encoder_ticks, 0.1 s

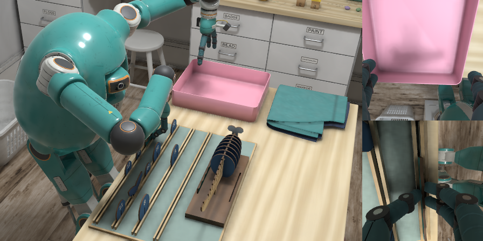R joints 88 48 -63 129 94 -96 -82, 303 -80 39, -17 -1 -99, -99 -1 17, 1, tips 0 -9 146, 12 9 147, -12 9 147. L joints 77 85 -28 124 -71 109 -28, 373 287 189, 1 0 -100, 0 -100 0, 126, tips 0 75 145, 12 -74 147, -12 -74 147. Torso joints 439. Base. Camera 830 -1384 1062, -25 78 -57, 94 33 4
3051,2599,1332,3514,3120,953,1118,1,0,-9,146,12,9,147,-12,9,147,2929,3015,1725,3456,1235,3292,1730,126,0,75,145,12,-74,147,-12,-74,147,439,0,0,2048

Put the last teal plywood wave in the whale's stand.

3051,2599,1332,3515,3120,953,1118,0,0,-1,142,12,3,144,-12,3,144,2929,3015,1725,3456,1235,3292,1730,126,0,75,145,12,-74,147,-12,-74,147,439,0,0,2048
